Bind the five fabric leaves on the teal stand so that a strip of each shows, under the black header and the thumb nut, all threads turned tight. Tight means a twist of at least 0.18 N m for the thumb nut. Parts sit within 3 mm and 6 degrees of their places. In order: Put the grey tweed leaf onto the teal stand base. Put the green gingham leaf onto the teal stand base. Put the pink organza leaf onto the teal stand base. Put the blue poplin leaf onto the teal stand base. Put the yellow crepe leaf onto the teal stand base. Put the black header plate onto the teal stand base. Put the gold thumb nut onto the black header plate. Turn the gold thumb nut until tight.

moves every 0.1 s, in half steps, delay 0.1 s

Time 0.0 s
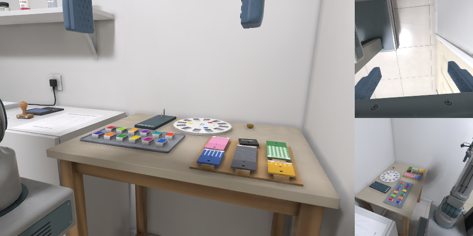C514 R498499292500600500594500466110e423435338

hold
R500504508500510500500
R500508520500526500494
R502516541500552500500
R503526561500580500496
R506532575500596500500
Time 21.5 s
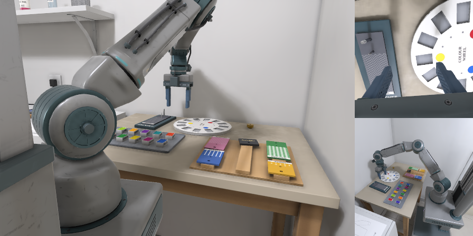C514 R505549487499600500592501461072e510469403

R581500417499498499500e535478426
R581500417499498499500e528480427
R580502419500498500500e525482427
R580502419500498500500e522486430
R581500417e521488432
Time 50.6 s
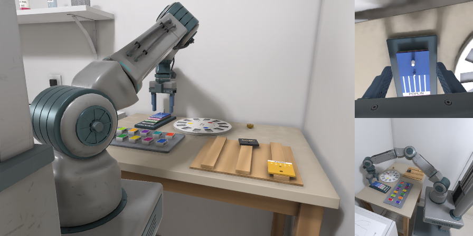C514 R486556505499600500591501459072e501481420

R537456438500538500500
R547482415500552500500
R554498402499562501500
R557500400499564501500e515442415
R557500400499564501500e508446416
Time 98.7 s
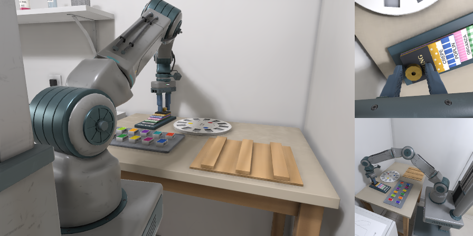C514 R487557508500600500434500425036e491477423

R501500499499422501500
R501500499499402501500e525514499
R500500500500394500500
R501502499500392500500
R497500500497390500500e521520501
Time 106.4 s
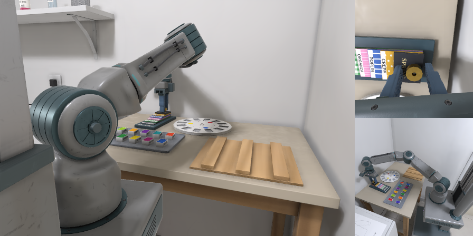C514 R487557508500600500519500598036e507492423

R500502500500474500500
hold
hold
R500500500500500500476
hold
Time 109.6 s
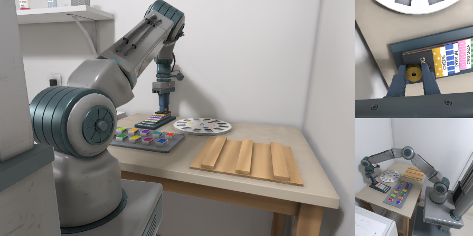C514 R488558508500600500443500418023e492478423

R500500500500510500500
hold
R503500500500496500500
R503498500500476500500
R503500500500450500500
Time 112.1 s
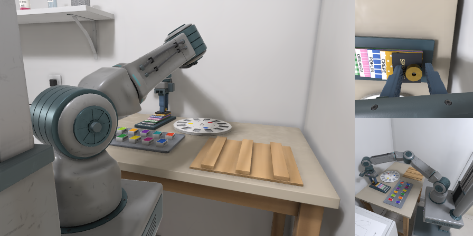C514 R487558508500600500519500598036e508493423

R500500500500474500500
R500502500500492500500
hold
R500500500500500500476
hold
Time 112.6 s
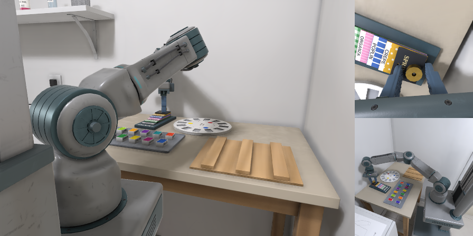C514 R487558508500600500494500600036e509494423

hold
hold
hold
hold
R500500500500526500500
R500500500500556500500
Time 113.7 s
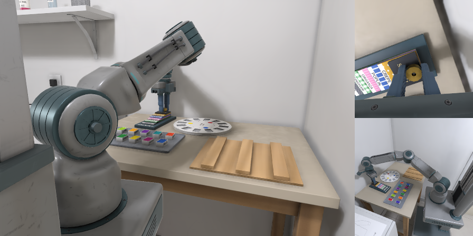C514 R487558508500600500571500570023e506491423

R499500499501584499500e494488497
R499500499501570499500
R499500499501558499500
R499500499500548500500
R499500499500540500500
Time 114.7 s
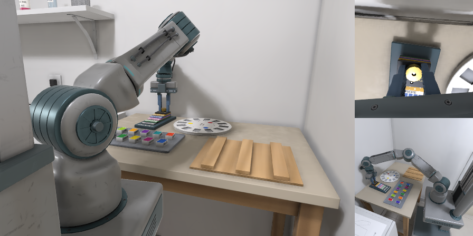C514 R488558508500600500598500479023e502486422

R499500499500516500500e503502500
R499500499499510499500
R499500499499510499500
R499500499500510500500
R499500499500512500500
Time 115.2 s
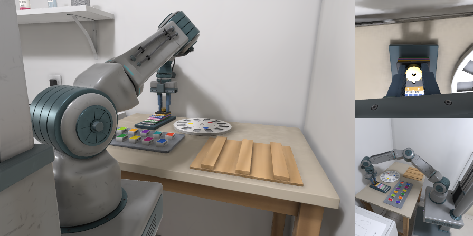C514 R488558508500600500594500466023e502485422

R499500499500520500500
R499500499500528500500
R499500499499532499500
R499500499499532499500
R499500499500524500500
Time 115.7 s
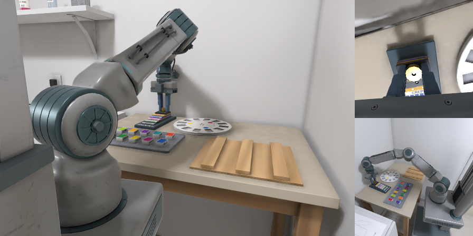C514 R488558508500600500585500447023e501484422

R499500499500516500500
R499500499497512500500
R499500499497512500500
R499500499500512500500
R499500499500512500500
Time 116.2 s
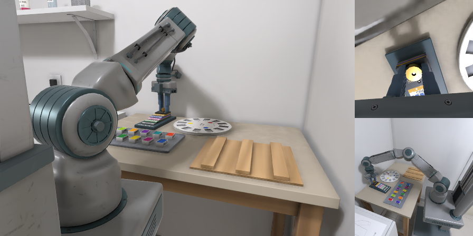C514 R488558508500600500576500435023e500483422

R499500499500520500500
R499500499499526499500e499502501
R499500499497524500500
R499500499499516501500
R499500499500512500500
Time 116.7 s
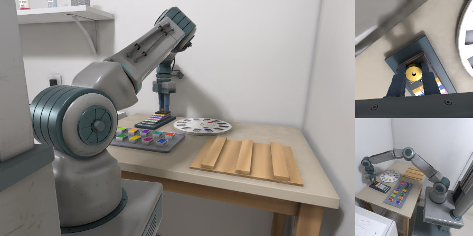C514 R488558508500600500563500423023e500483422

R499500499500512500500
R499500499499512499500
R499500499499512499500
R499500499500520500500
R499500499500528500500
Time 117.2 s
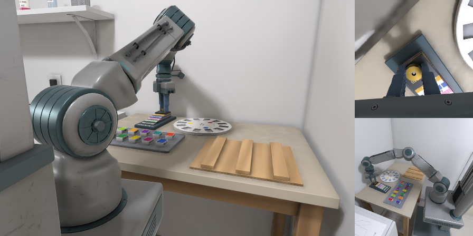C514 R488558508500600500554500416023e499482422

R499500499500532500500
R499500499500532500500
R499500499499526501500
R499500499499518501500
R499500499500512500500
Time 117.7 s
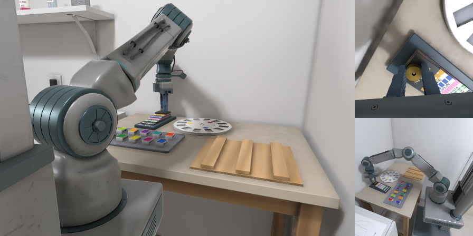C514 R488558508500600500532500405023e497481422

R500500500500512500500
R500500500500512500500
R499500499500512500500
R499500499500512500500
R499500499500512500500
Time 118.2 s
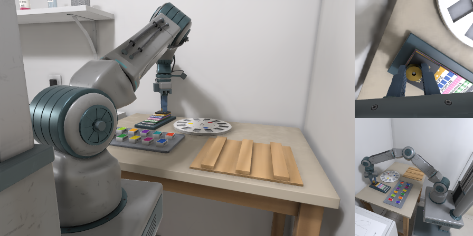C514 R488558508500600500522500403023e497480422

R499500499500512500500
R499500499500512500500
R499500499500512500500
R499500499500512500500
R500500500500510500500
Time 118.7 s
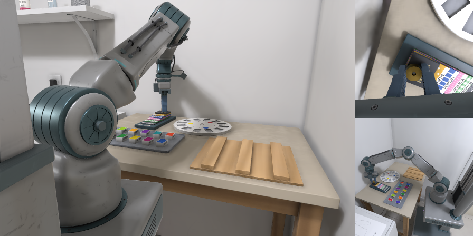C514 R488558508500600500512500401023e496480422

R500500500500510500500e503504500
R500500500500512500500
R500500500500512500500
R499500499500512500500
R499500499500514500500
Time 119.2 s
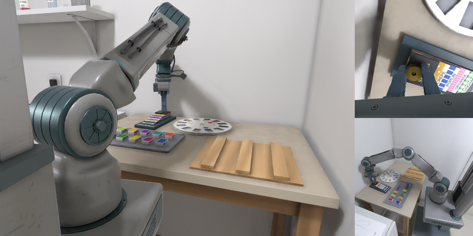C514 R488558508500600500503500400023e496480423

R499500499500520500500
R499500499500528500500
R500500500500534500500
R500500500500534500500
R500498500500526500500
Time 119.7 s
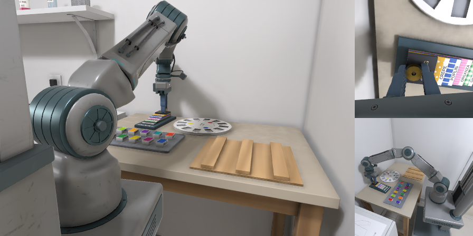C514 R488558508500600500481500402023e494479423

R500500500501516501500
R500500500501512501500
R500500500500512500500
R500500500500512500500
R500500500500514500500
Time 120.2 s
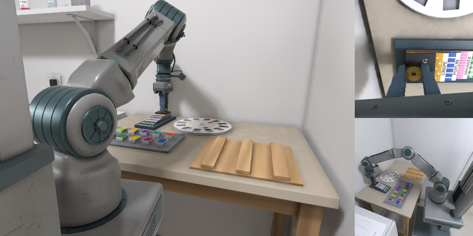C514 R488558508500600500468500405023e493478423

R500500500500520500500e500500500
R500500500500528500500
R500498500500534500500
R500498500500534500500
R500498500500534500500
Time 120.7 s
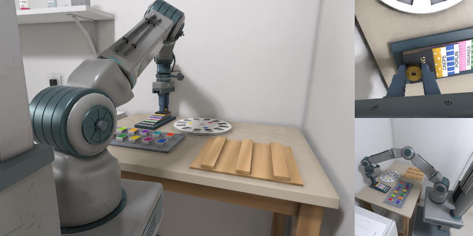C514 R487558508500600500447500415024e493478423

R500498500500532500500
R499498499500520500500
hold
R500498500500502500500
hold
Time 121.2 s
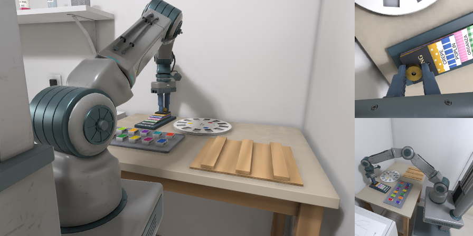C514 R488558508500600500433500426024e491477423

R500498500500502500500
R500498500500506500500
R500498500500512500500
R500498500500514500500
R500498500500514500500
R500498500500514500500e503500497
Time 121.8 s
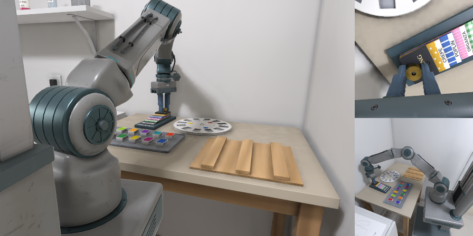C514 R488558508500600500428500431024e490477423

R500498500501514499500
R500498500500512500500
R499498499500508500500
R499498499500506500500
R499500499500506500500
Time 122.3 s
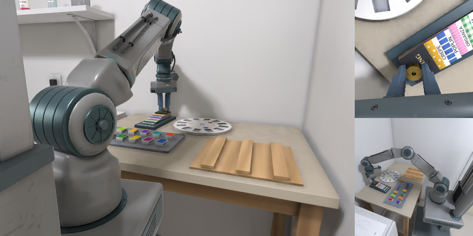C514 R488558508500600500422500438024e490477423

R500500500500498500500
hold
hold
hold
hold
R500500500500502500512
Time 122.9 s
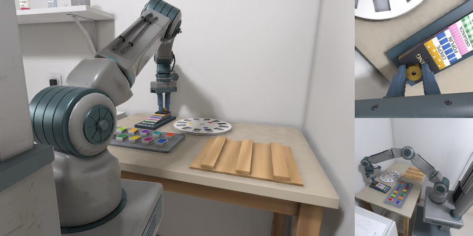C514 R487558508500600500423500437024e490477423

hold
hold
R500500500500486500500
R500498500500462500500
R501498499499432501500
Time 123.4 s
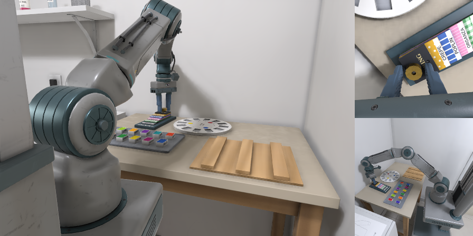C514 R487558508500600500427500432036e490477423

R501498499499406501500e521512498
R501500499500390500500
R500500500500384500500e525516499
R500500500497384500500
R500502500497386500500
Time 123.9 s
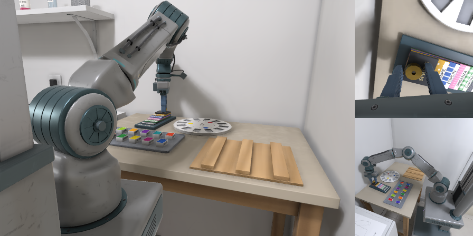C514 R487557508500600500508500400036e495479422

R500500500500404500500e520514500
R500498500500432500500
R500500500500464500500
R497500500500486500500
R499500499
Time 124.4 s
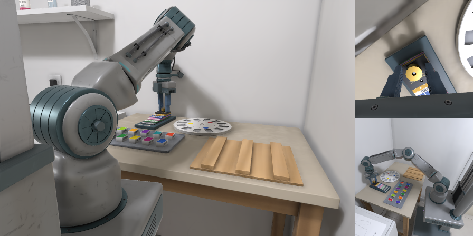C514 R487557508500600500565500424036e499483422

R501500499500500500477
R500500500
hold
hold
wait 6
R500500500500514500500
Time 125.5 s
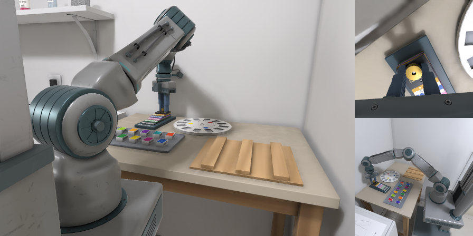C514 R487557508500600500566500425024e499482422

R500500500500526500500
R500500500500532500500
R500500500500532500500
R500500500500532500500
R500500500500532500500
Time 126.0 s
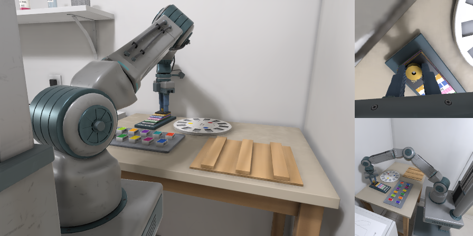C514 R487557508500600500551500414025e498481422

R500500500500532500500
R500500500500532500500e499500501
R500500500500530500500
R500500500500530500500
R500500500500530500500
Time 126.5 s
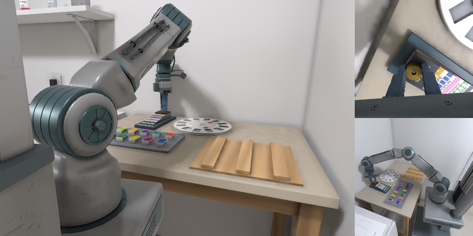C514 R487557508500600500525500403025e497481423

R500500500500530500500
R500500500500530500500
R500500500500530500500
R500500500500532500500
R500500500500530500500
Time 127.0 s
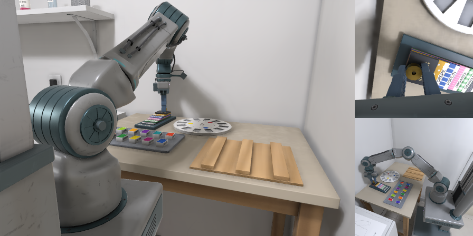C514 R487557508500600499498499400024e495480423

R500500500501524499500
R500500500501516499500
R500500500500512500500
R500500500499512501500
R500500500500512500500
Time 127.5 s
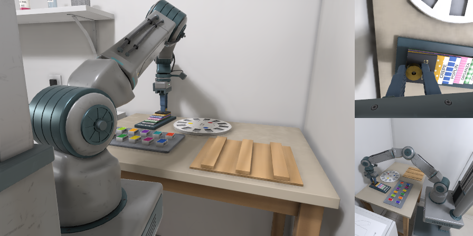C514 R487557508500600500480500402025e494479423

R500500500500512500500e504502498
R500500500500518500500
R500500500500526500500
R500500500500530500500
R500500500500532500500
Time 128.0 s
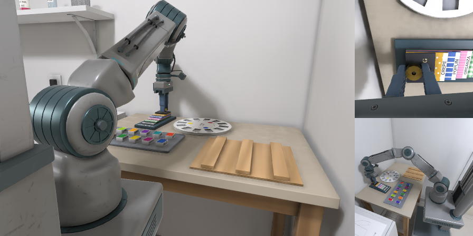C514 R488557508500600499465500406025e494479423

R500500500500532500500
R500500500501530499500
R500500500501530499500
R500500500500530500500
R500500500500530500500
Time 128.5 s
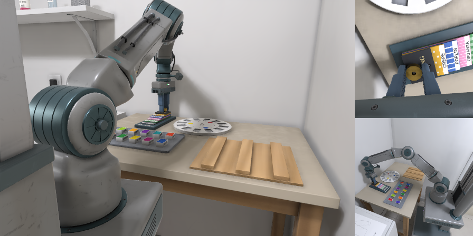C514 R488558508500600500443500418024e491477423

R500500500500528500500
R500500500501520501500
hold
hold
hold
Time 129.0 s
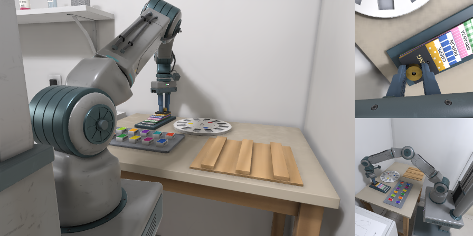C514 R488558508500600500427500432024e490477423

hold
hold
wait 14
R500500500500506500500
R500500500500510500500
R500500500500512500500e503502500
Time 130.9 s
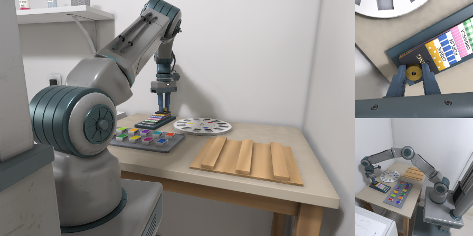C514 R488558508500600500426500433024e490477423

R500500500500512500500
R500500500500510500500
hold
R500500500500504500500
R500500500500506500500
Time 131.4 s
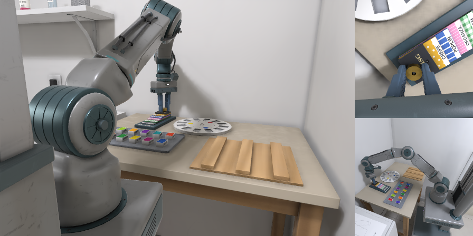C514 R488558508500600500421500439025e490477423

hold
R500500500500504500500
R500500500500508500500
R500500500500510500500
R499500501500512500500
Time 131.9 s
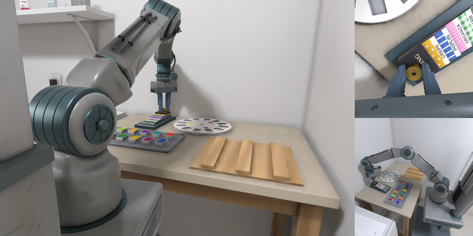C514 R488558508500600499418499443025e490477423

R499500501500512500500
R499500501501512499500
R500500500500512500500
hold
R500500500
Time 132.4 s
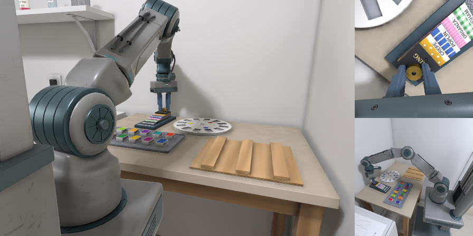C514 R488557508500600499413499451025e489476423

hold
hold
hold
hold
hold
R500500500501500499511
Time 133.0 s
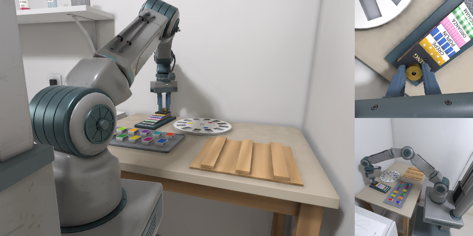C514 R488557508500600499413499451025e489476423

hold
hold
R500500500
R500500500499498501500
R500500500499478501500
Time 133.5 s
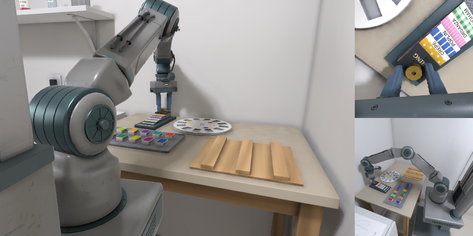C514 R488557508501600500413500451036e489476423

R500500500500454500500
R500500500500426500500e521508495
R500500500499406501500
R500502500499394501500
R500500500500394500500
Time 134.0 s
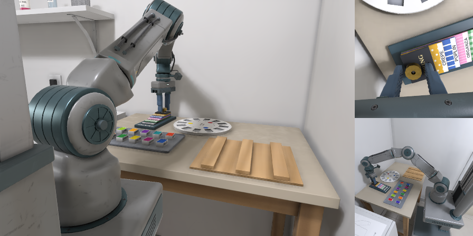C514 R487557508500600499446500416036e492478423

R500498500500416500500e520512497
R501500499499444501500
R500502500499472501500
R500500500500490500500
hold
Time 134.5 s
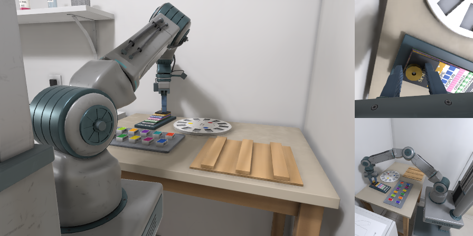C514 R488558508500600500508500400036e496480423

R500500500500500500476
hold
hold
hold
hold
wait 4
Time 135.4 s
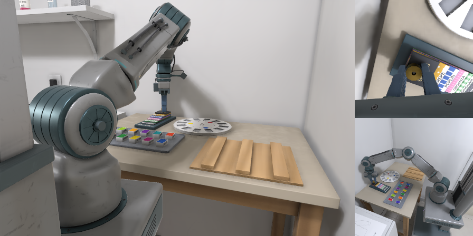C514 R488558508500600500509500400023e496480423

R500500500500508500500
R500500500500512500500
R500500500500516500500
R500500500500498500500
hold
hold
